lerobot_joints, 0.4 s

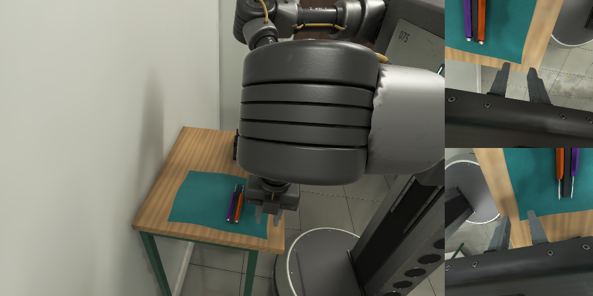R joints 95 -4 -111 113 -69 -4 124, 373 -3 57, 1 0 -100, 99 -15 1, 30. L joints 104 16 -124 125 -58 -5 94, 400 150 67, 0 1 -100, -99 15 0, 30. Torso joints 704. Base. Camera 489 521 589, 4 -77 -63, -100 -5 0
{"right_j1.pos": 94.6, "right_j2.pos": -3.8, "right_j3.pos": -110.7, "right_j4.pos": 113.0, "right_j5.pos": -69.1, "right_j6.pos": -4.1, "right_j7.pos": 123.9, "right_grip.pos": 27, "left_j1.pos": 103.5, "left_j2.pos": 16.5, "left_j3.pos": -124.3, "left_j4.pos": 125.1, "left_j5.pos": -57.9, "left_j6.pos": -5.5, "left_j7.pos": 94.4, "left_grip.pos": 28, "t1.pos": 703.8, "forward.pos": 0.0, "left.pos": 0.0, "turn_left.pos": 0.0}

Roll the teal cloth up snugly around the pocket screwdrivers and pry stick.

{"right_j1.pos": 94.4, "right_j2.pos": -3.9, "right_j3.pos": -110.8, "right_j4.pos": 112.7, "right_j5.pos": -69.1, "right_j6.pos": -4.0, "right_j7.pos": 123.6, "right_grip.pos": 27, "left_j1.pos": 101.7, "left_j2.pos": 13.5, "left_j3.pos": -124.0, "left_j4.pos": 124.0, "left_j5.pos": -57.8, "left_j6.pos": -6.7, "left_j7.pos": 96.3, "left_grip.pos": 28, "t1.pos": 705.2, "forward.pos": 0.0, "left.pos": 0.0, "turn_left.pos": 0.0}
